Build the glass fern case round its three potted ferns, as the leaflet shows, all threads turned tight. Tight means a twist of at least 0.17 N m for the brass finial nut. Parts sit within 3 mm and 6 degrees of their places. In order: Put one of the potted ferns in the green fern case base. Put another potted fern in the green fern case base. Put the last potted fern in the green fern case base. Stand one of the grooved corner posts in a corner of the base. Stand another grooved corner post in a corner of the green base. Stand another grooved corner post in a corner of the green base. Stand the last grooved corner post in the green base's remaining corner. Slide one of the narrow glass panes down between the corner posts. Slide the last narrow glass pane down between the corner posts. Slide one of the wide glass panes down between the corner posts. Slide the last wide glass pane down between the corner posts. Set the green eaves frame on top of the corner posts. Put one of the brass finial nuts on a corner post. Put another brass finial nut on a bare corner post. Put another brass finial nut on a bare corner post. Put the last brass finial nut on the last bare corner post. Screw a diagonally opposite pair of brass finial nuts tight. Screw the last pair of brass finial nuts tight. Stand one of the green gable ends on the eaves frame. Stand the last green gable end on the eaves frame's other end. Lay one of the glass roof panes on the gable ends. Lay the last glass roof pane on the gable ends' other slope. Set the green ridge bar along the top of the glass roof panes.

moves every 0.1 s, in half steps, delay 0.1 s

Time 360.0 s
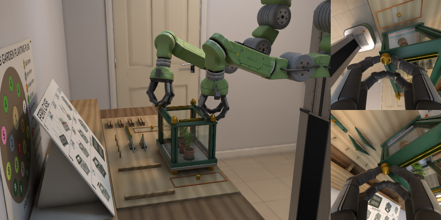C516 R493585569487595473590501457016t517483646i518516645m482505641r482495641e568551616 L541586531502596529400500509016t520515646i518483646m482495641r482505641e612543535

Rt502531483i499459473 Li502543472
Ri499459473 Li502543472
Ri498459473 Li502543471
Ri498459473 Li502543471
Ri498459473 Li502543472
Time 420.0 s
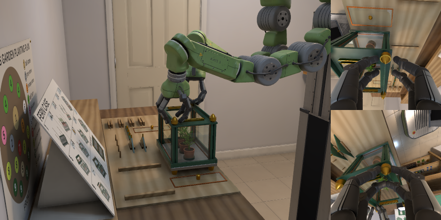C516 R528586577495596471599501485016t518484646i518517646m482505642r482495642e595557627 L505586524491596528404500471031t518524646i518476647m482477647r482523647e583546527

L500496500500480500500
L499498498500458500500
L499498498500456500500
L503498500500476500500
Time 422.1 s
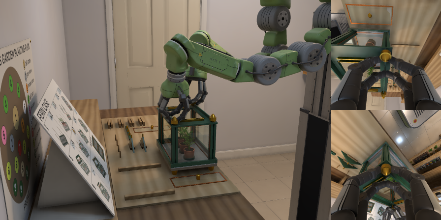C516 R527586578485596475586500449016t518485646i518517646m482505642r482495642e597560627 L505586527495595530402500482002t517508643i518490644m482495641r482505642e581544528

Rt500526485i499458473 L505498479498504501500t502481489i500532479m500526483r500473483
Lt501483490i500529481m500524485r500475485
Lt501484491i500528483m500523487r500477486
Li500527483m500522487
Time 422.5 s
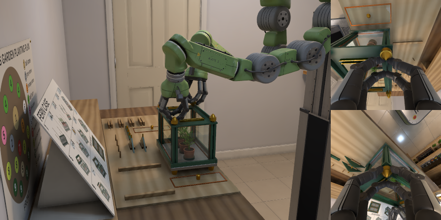C516 R527586579484596475584499445012t519488644i518516646m482505642r482495642e597561627 L506586527495595530401500485002t518509643i518491644m482495642r482505642e581544527

Lt501485492i500527484m500521487r500478487
Rt500513494i500476489m500484491r500516491 Li500526485m500520488r500479488
Rt500499500i500499500m500499500r500501500 L505498477t501486492i500525485r500480488
Ri500501500m500501500r500499500
Rt500499500i500501500m500501500r500499500
Rt500499500i500501500m500501500r500499500 Lt501486493i500525486m500519489r500480489
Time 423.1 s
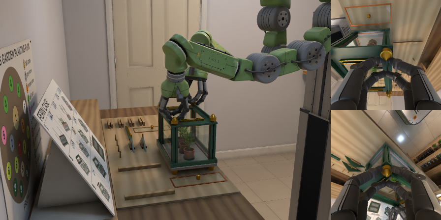C516 R526585579484596475584500445018t520486645i518520646m482507643r482493643e597560626 L506586527495595530401500485003t518509644i518490644m482495642r482505642e581544527

R501498492t500498500m500502500r500498500
Rt499493501i500504500m500510502r500490502
Rt499491501i500505500m500512503r500488503 Li500525486r500481489
Rt499494501i500505500m500512503r500488503
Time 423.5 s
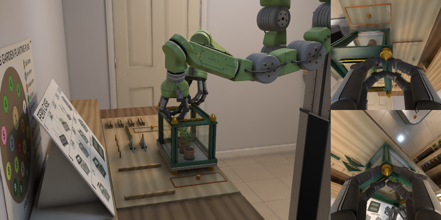C516 R526585579484595475584500446026t519481645i518523646m482513644r482487644e597560626 L506586527495595530401500485003t518509644i518490645m482495642r482505642e581544527

Ri500501500m500508502 Lt501487493i500524486m500518490r500482490
Ri500498500r500495501
Ri500498500 Lt501488494i500523487m500517491
R503500493501498502500
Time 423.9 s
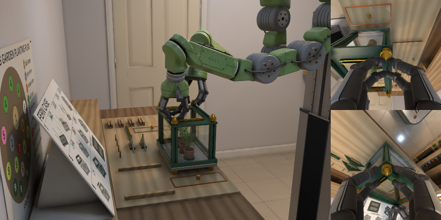C516 R526585579484595475584500446032t518476646i518524646m482522646r482478646e597560626 L506586527495595530401500485003t518509644i518490645m482495642r482505642e581544527

R503500493501496502500m500501500
R504498492500488500500 Lr500483491
R505498494502476499500 Li500522488m500516491
R507498493502452499500 Lt501488494r500484491
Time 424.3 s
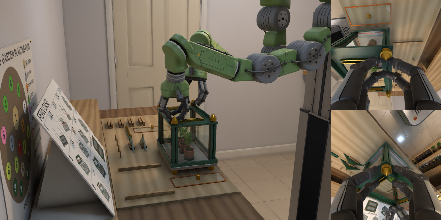C516 R527585578486596474589500454031t518476646i518524646m482523646r482477646e596560626 L506586527495595530401500485003t518509644i518490645m482495642r482505642e581544527

R510500493500424500500 Lt501489494
R513500494501406502500
R514500495501400502500
R513498494500406500500
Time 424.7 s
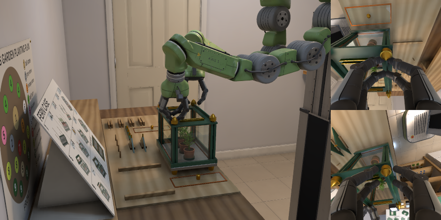C516 R529586578505596471598501517031t518476646i518524646m482523646r482477646e592553626 L506586527495595530401500485003t518509644i518490645m482495642r482505642e581544527

R511498495500422500500
R508498497501446502500
R505498497501476502500
R504498495500494500500
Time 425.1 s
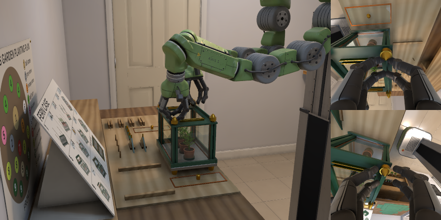C516 R531585579516596475583501555031t518476646i518524646m482523646r482477646e588546625 L506586527495595530401500485003t518509644i518490645m482495642r482505642e581544527

hold
hold
Rt500504500i500495500m500495500r500505500
Rt500510500i500489500m500489500r500511500
Rt500508500i500492500m500492500r500508500
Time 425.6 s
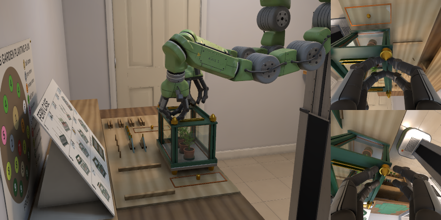C516 R531585579516595475583500556026t518479646i518521647m482521646r482479646e588546625 L506586527495595530401500485004t518509644i518490645m482495642r482505642e581544527

Rt500506497i500490496m500491496r500510496
Rt500516492i500477488m500479489r500522489
Rt500527485i500463476m500467478r500533478
R503498490501508502500t500529484i500463476m500471481r500528480
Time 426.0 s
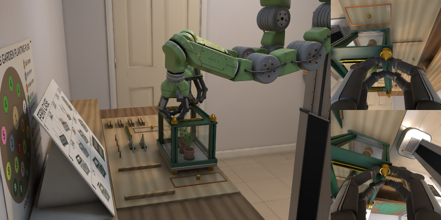C516 R531586579516595475583500556017t518482646i518515645m482506641r482495641e588546625 L506586527495595530401500485004t518509644i518490645m482495642r482505642e581544527

R501498487503522500500t500531483i500461475m500471481r500528481
R501498487502532499500t500530484m500472482
R501498487500536500500i500460475r500528482
R501498487500536500500
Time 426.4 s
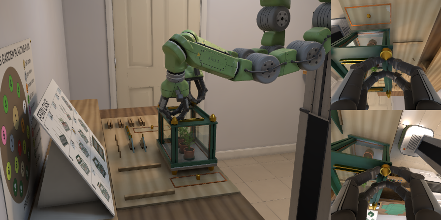C516 R530586578512596474591500541016t518483645i518515645m482505641r482495641e590549625 L506586527495595530401500485003t518509644i518490645m482495642r482505642e581544527

R501498487500536500500
R503496483500528500500
Rt499526486r500528481
hold
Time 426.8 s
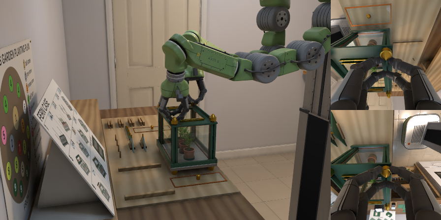C516 R529586578505596472598500519012t519486644i518515645m482505641r482495641e591552626 L506586527495595530401500485003t518509644i518490645m482495642r482505642e581544527

hold
hold
Rt500513494i500478490m500485492r500515492 Lt500494497i500512495m500509496r500491496
R504496482t501500500i500499500m500499500r500501500 L505498477t500501500i500501500m500501500r500499500
Rt500499500i500501500m500501500r500499500 Li500499500m500499500r500501500
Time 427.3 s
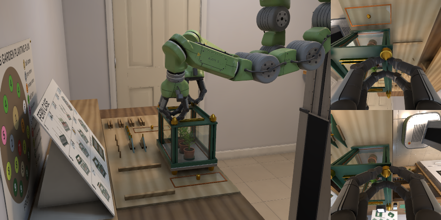C516 R529586578505596472598500519013t518486644i518515645m482505641r482495641e591552626 L506586527495595530401500485004t518510644i518490645m482495642r482506642e581544527

Rt499499500m500501500r500499500 Lt501501500i500499500m500499500r500501500
Rt499499499i500499499m500501499r500499499 Lt501500499i500501498m500498499r500502499
Rt500499499i500499499m500502499r500498499 Lt501500499i500502498m500498500r500502500
Rt500495500i500502499m500510502r500490502 Lt501507500i500496498m500489502r500511502
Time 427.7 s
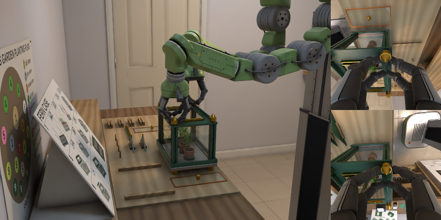C516 R529585576505596472598500519022t518482645i518520646m482508642r482493642e591552625 L506586525495595530401500485017t517515645i518482647m482493643r482508643e581543526

Rt500493502i500504501m500512504r500487504 Lt501508500i500495499m500487503r500513503
Rt500495502i500504501m500512504r500488504 Lt501509501i500494500m500488503r500512503
R502498503500498500500i500502501m500508503r500492503 L503496505500498500500t500503501i500496501m500492502
R503498505500492500500r500495501 L503496505500492500500i500499501r500504501
